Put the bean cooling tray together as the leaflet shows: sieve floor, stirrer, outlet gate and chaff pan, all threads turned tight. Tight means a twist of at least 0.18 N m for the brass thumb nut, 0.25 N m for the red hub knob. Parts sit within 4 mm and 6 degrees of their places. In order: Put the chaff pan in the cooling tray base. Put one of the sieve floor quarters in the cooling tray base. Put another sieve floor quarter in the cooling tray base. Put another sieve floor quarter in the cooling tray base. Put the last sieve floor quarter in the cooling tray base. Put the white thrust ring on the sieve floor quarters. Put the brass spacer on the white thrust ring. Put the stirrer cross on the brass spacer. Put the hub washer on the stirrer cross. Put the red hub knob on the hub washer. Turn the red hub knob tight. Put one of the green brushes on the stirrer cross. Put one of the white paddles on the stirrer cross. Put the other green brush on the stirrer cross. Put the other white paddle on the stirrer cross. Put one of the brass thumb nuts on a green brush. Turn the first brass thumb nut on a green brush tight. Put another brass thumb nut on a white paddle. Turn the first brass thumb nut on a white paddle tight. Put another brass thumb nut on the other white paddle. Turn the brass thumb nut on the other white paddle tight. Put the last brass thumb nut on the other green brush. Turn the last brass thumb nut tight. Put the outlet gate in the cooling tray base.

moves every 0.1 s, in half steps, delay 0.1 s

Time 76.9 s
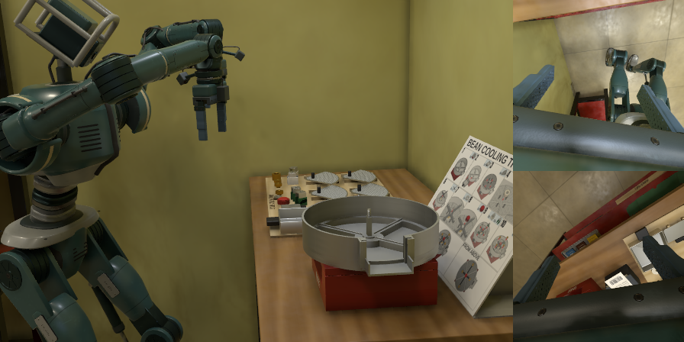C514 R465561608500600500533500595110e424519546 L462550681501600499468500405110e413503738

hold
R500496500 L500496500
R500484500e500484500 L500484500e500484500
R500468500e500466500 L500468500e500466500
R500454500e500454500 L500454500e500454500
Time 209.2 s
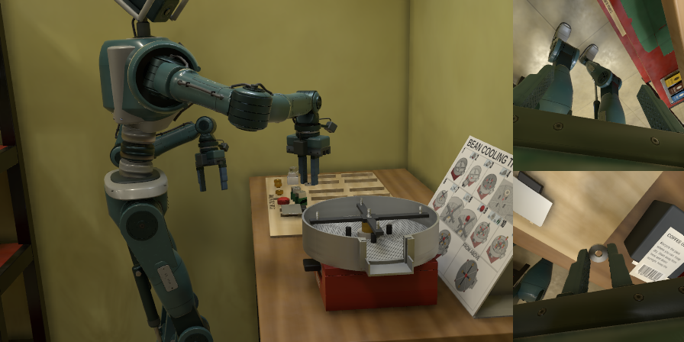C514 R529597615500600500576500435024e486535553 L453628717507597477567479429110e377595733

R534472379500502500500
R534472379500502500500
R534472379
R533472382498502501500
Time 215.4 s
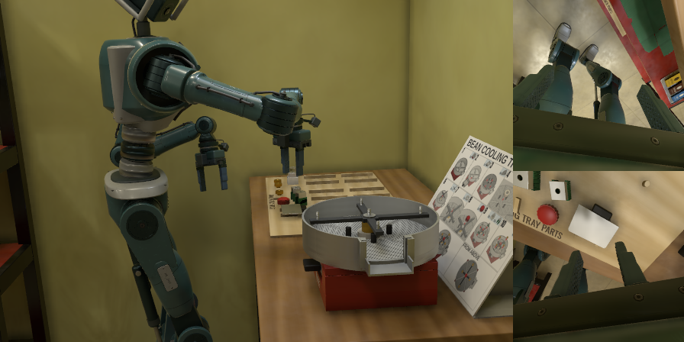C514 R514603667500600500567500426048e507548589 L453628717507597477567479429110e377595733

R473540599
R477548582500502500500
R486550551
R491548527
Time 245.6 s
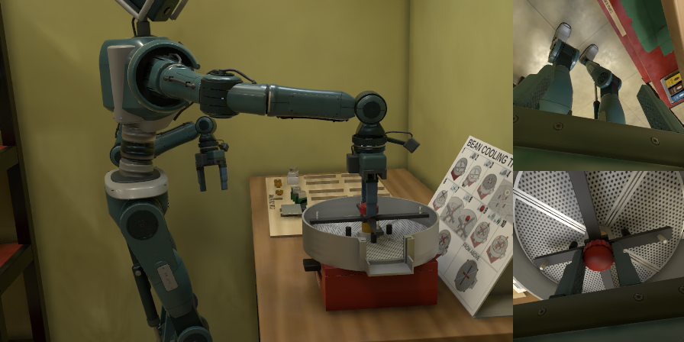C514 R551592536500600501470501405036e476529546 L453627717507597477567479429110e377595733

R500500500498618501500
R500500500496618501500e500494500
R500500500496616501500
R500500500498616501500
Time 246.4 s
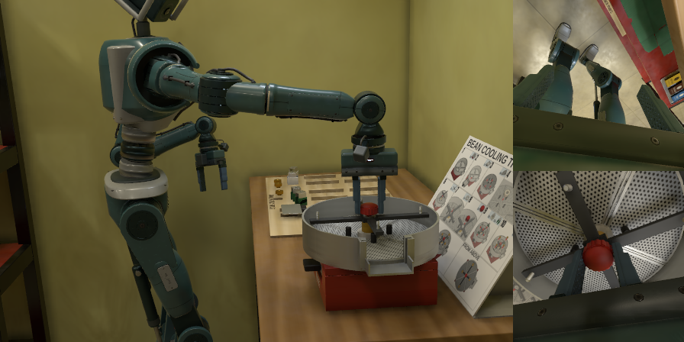C514 R551592536501600501406501533036e476528545 L453627717507597477567479429110e377595733

R501498502499616503500
R501498502499592503500
R501498502501548502500
hold
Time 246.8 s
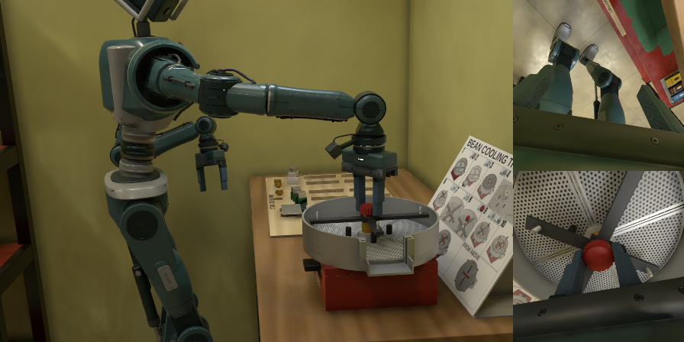C514 R551592536500600500443500582036e476529545 L453627717507597477567479429110e377595733

hold
R501498502500500500510
R501498502500500500509
hold
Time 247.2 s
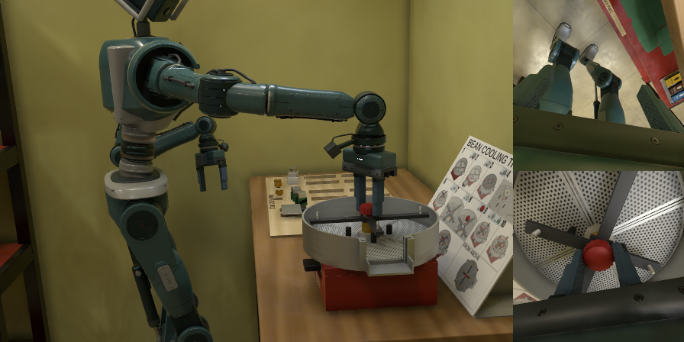C514 R551592537500600500444500583045e476529545 L453628717507597477567479429110e377595733

hold
R499502498501492502500
R499502498501452502500
R500500500500410500500
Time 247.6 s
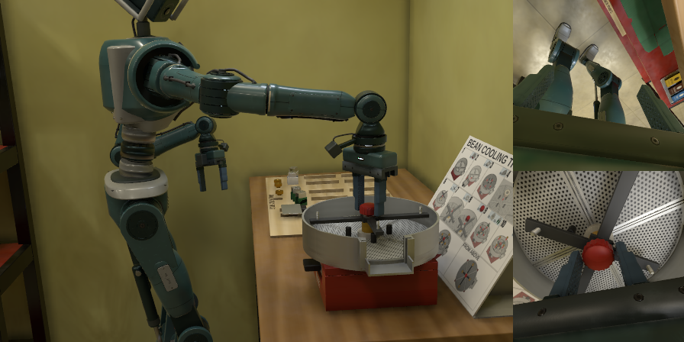C514 R551592536500600500426499568045e477529546 L453628717507597477567479429110e377595733

R500500500500388500500
R500500500500382500500
R500500500501382502500e504492500
R500500500501384502500
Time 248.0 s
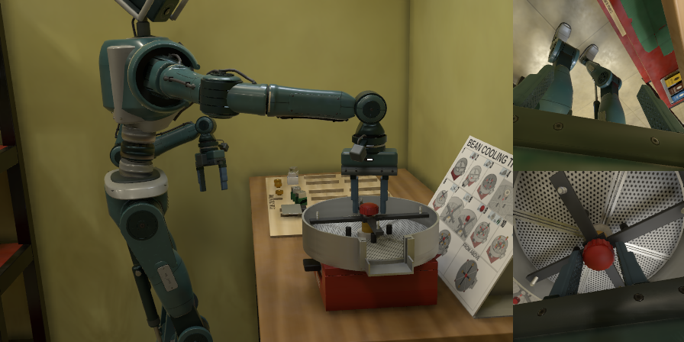C514 R551592536499600500401499490045e477528546 L453628717507597477567479429110e377595733

R500498500502382499500
R500500500502382499500
R500500500500382500500
R500500500500384500500
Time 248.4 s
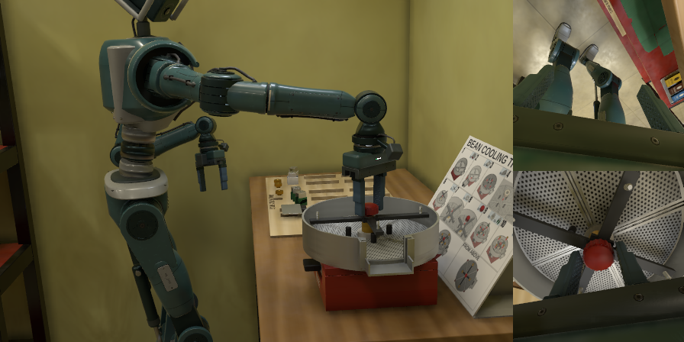C514 R551592536500600500434500425045e477528546 L453628717507597477567479429110e377595733

R500500500500382500500
R500500500500382500500
R500500500501382502500
R500500500503382501500
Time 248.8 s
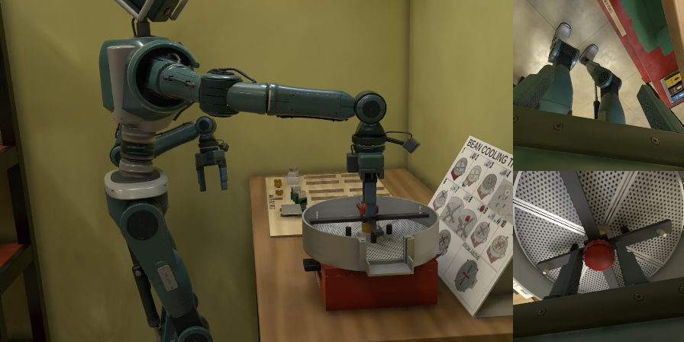C514 R551592536500600500513500401045e477528546 L453628717507597477567479429110e377595733

R500500500502382499500
R500500500500384500500
R500500500500384500500
R500502500501382502500
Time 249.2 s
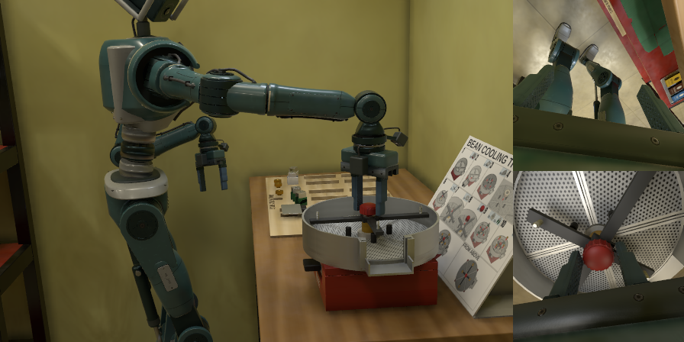C514 R551592537500600500588500453045e476529546 L453628717507597477567479429110e377595733

R500500500501382502500
R500500500500390500481
R500500500502430499500
hold
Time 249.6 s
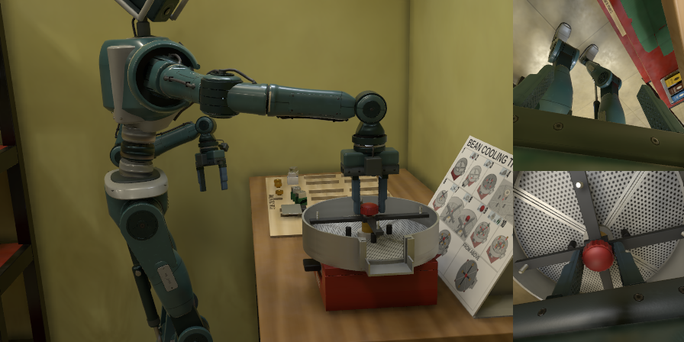C514 R551592537500600500599500515037e476529546 L453628717507597477567479429110e377595733

R500500500500496500500
R500500500500508500500
R500500500500546500500
R500500500500588500500
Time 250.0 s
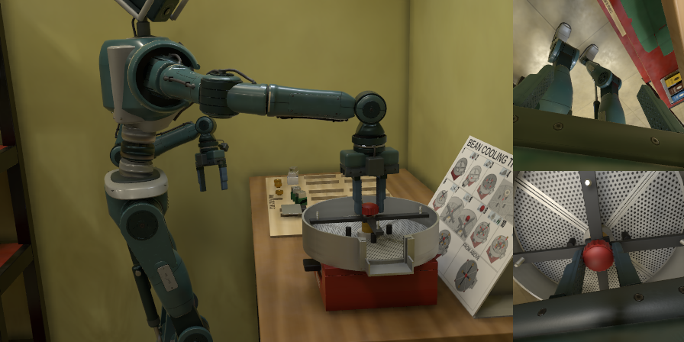C514 R551592537500600500600500493036e476529546 L453628717507597477567479429110e377595733

R500500500500608500500e502494499
R500500500498612501500
R500500500498612501500
R500500500498614501500
